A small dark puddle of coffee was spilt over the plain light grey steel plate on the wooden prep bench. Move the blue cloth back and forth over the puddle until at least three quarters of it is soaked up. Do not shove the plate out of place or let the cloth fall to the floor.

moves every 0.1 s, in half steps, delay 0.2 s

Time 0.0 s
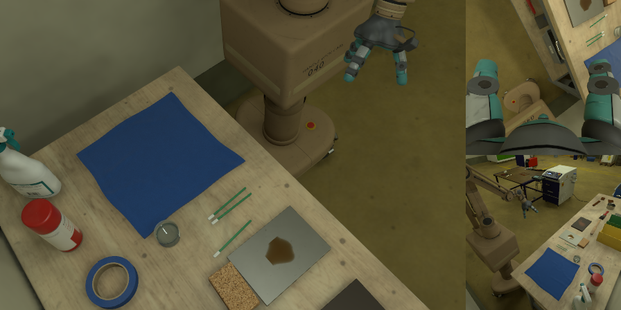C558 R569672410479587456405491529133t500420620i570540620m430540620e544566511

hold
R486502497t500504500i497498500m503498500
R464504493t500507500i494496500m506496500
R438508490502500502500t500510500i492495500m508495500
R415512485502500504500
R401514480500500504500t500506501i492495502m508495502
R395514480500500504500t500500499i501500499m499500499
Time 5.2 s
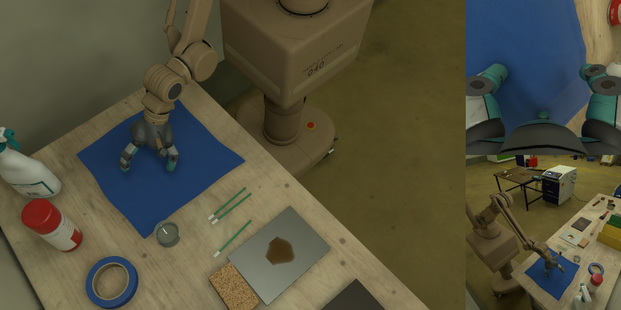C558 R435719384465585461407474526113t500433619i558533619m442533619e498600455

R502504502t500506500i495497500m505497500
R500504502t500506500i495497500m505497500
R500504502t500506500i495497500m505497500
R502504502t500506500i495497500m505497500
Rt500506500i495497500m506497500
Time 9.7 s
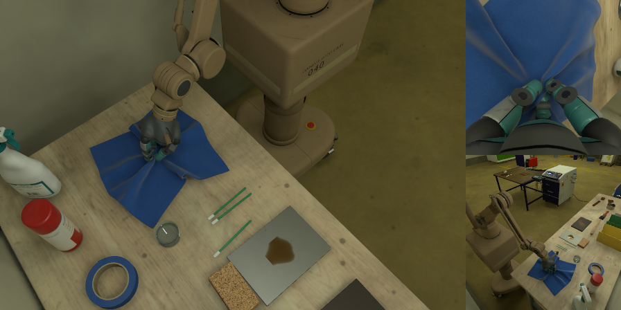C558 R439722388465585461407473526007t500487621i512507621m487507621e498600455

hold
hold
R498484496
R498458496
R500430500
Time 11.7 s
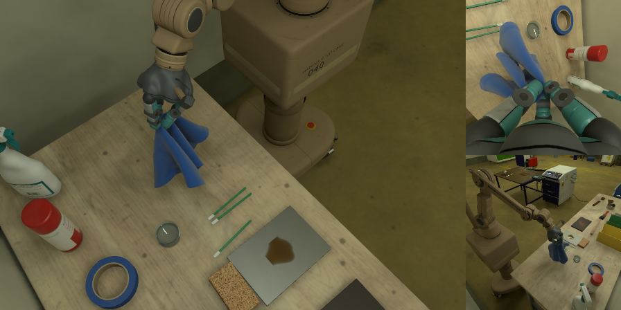C558 R456664374471585456404474513004t500487621i510506620m489506621e525573478

hold
hold
hold
hold
R521500481500498500500
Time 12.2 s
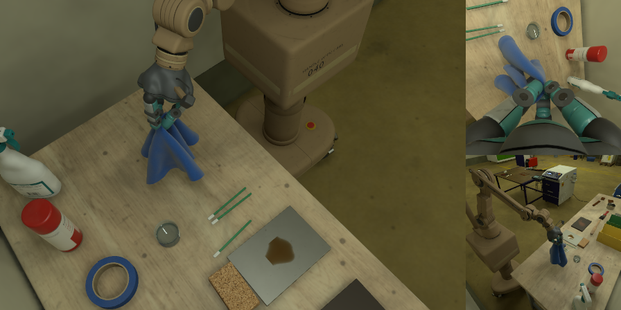C558 R456664374471585455404474513004t500487621i510506620m489506621e525573478

R543500462500494500500
R564500444500492500500
R575498435500490500500
R579498431498488500500
R581500431498488500500
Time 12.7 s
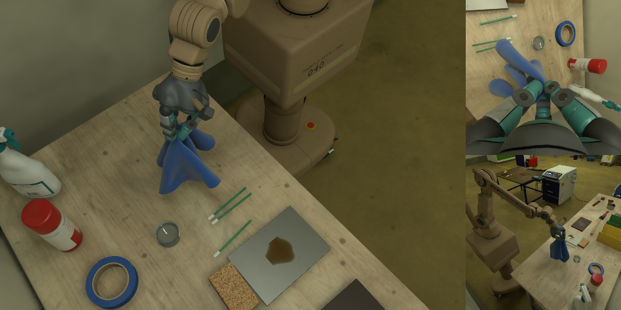C558 R468664363473585454404474507004t500487621i510506620m489506621e527575473

R583500429498486500500
R581500429498484500500i476486474
R581500429498484500500
R581500431498484500500
R581500431498482500500
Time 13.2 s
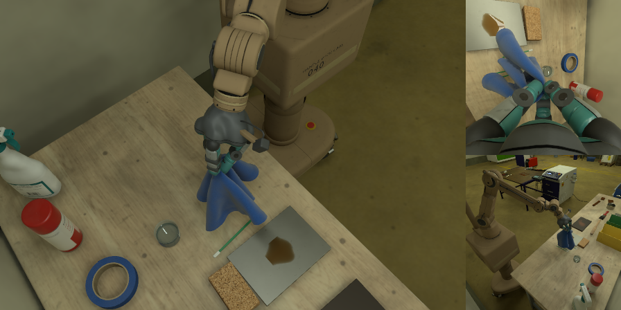C558 R490665343479584450404473495004t500487621i510506620m489506621e531578464

R581500429498482500500
R581506429498484500500
R579514431498484500500
R574532439498486500500
R564554448498486500500
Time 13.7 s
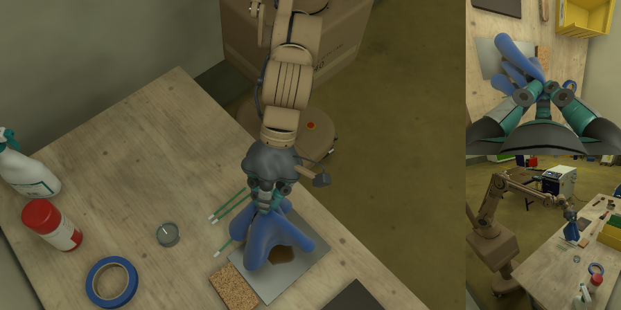C558 R512666323487584447406473481004t500487621i510506620m489506621e536586452

R545578466498488500500
R525594485498490500500
R506596502500492500500
R493592514
R487586520
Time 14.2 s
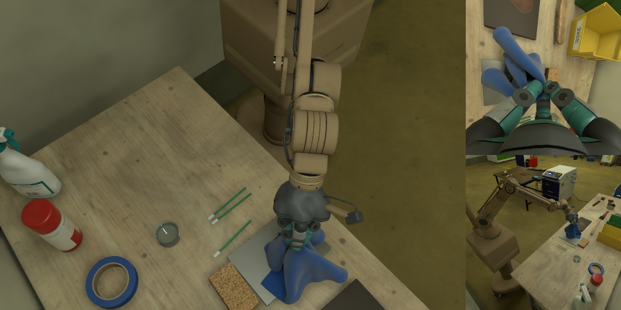C558 R523688316491583445408472472004t500487621i510506620m489506621e538597441

R485578517
R485568515
R487560516
R491548514
R494538510
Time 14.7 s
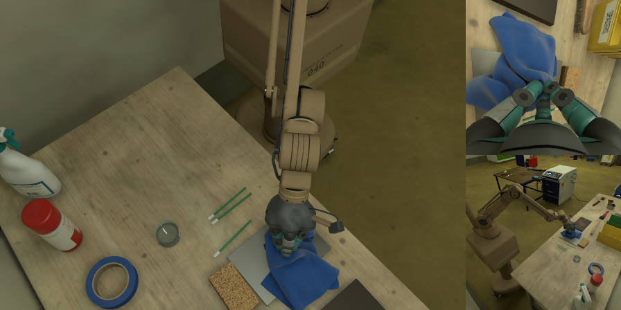C558 R519709320492583445408472472004t500487621i510506620m489506621e535605434

R496522504
hold
hold
hold
R502500502
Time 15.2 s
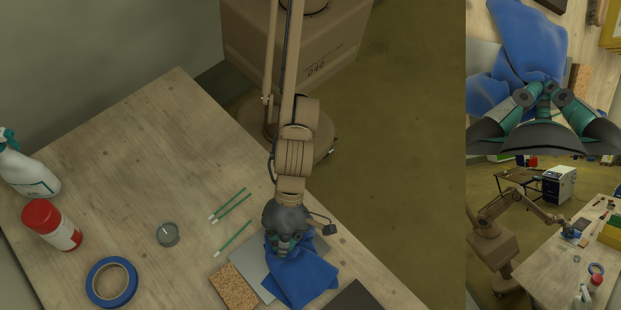C558 R518714321492583445408472472004t500487621i510506620m489506621e534607433

R514500513
R527502521
R527500521
R517500515
R502502504
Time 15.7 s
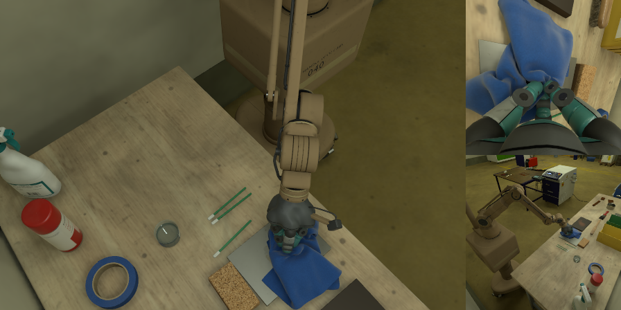C558 R523714325492583445408472472004t500487621i510506620m489506621e536605434

R490504492
R479504481
R469502475
R465502473
R465502473
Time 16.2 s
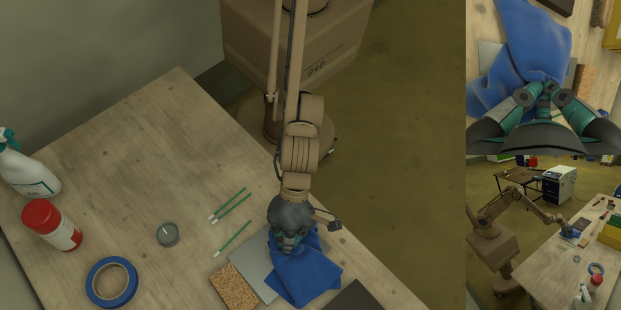C558 R519715322492583445408472472004t500487621i510506620m489506621e535607433

R473502477
R481502485
R496502498
R510502506
R523502517
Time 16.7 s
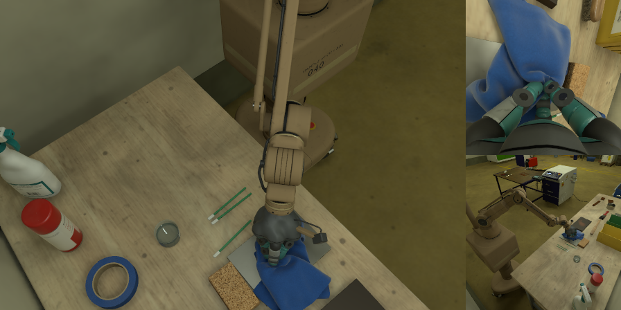C558 R513715317492583445408472472004t500487621i510506620m489506621e532611431

R531502525
R535500529
R535502529
R527502523
R517502515
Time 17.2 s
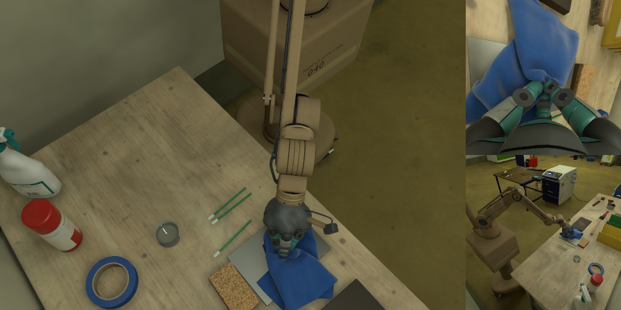C558 R521715324492583445408472472004t500487621i510506620m489506621e536607433

R504502502
R490502492
R479502481
R467502473
R463502471
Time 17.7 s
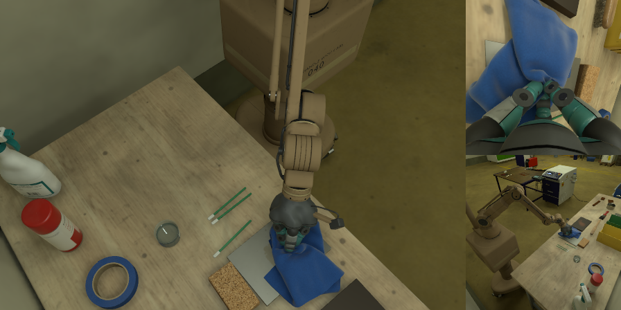C558 R522716324492583445408472472004t500487621i510506620m489506621e536607433

R463502471
R471502477
R479502483
R494502496
R508502506
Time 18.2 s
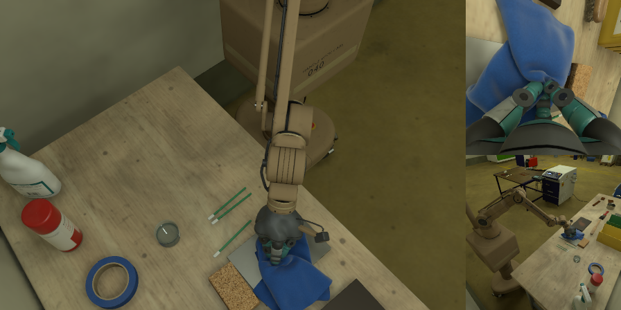C558 R514716317492583445408472471004t500487621i510506620m489506621e532611431

R519502517
R527502523
R521502517
hold
hold
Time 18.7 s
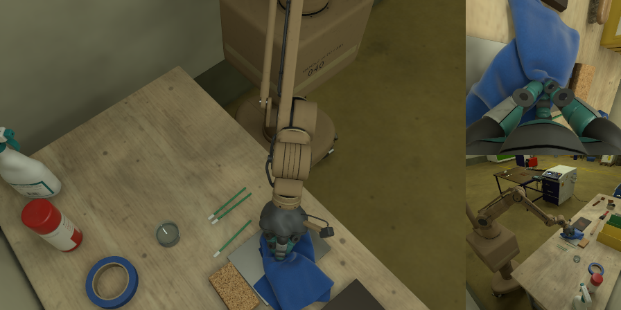C558 R518716321492583445408472472004t500487621i510506620m489506621e534609432

hold
hold
R500478500
R500454498
R500430500
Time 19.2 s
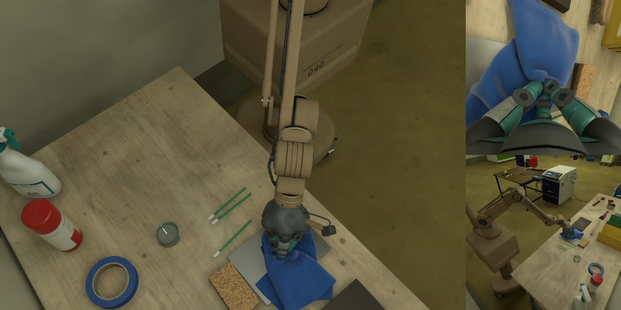C558 R518714321492583445408472472004t500487621i510506620m489506621e534608433

R500412500
R500398500
R498394502
R494394506498504500500
R486394509498508500500
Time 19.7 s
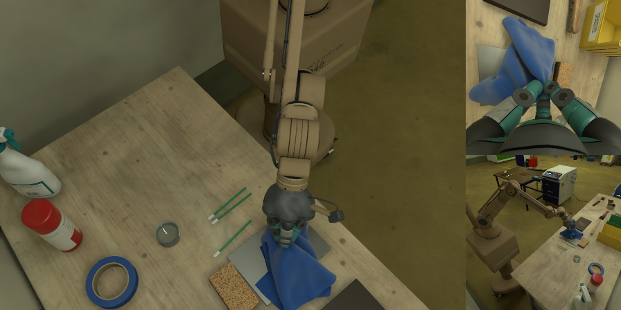C558 R518690321492583445408472471004t500487621i510506620m489506621e536595443

R473400521500510500500
R459412534500510500500
R440428548500512500500
R430446557500514500500
R424468563500516500500
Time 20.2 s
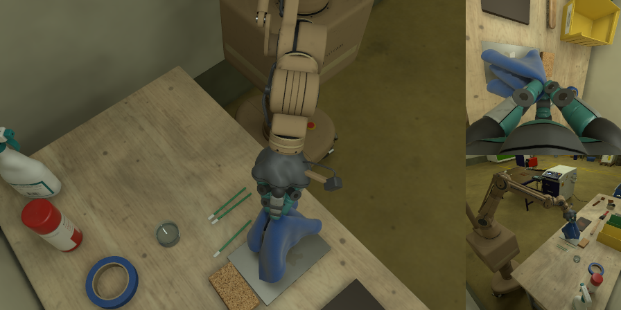C558 R509666329487583446406473480004t500487621i510506620m489506621e535583456

R419484567500516500500
R419494569502516500500
R419498569502516500500
R419500567502518500500
R419500567502518500500
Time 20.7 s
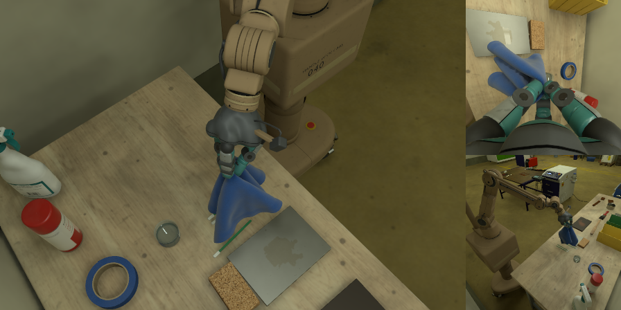C558 R488661347480584449404473494004t500487621i510506620m489506621e531576468

R419500569502518500500
R419500569502518500500
R419500569502516500500
R417502567502516500500
R419508567502516500500
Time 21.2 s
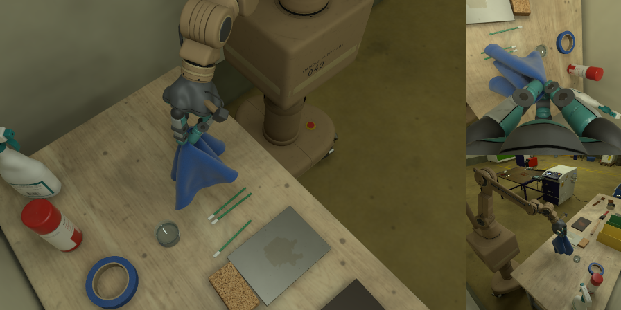C558 R466661366473585454404474509004t500487621i510506620m489506621e528573476

R421516567502516500500
R426534563500514500500
R434552556500512500500
R448572544502512500500
R463588533502510500500
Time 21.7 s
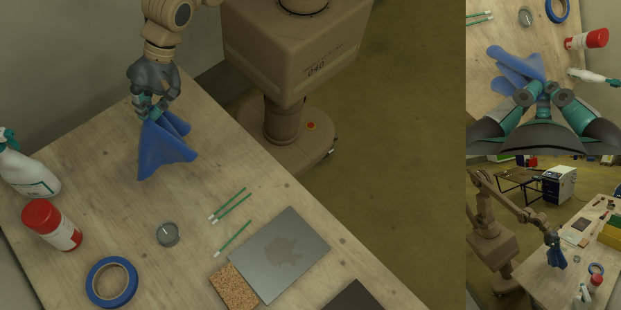C558 R445669383468585458406474521004t500487621i510506620m489506621e521574479

R477598519502506500500
R488602510
R496600504
R500594500
R502578500
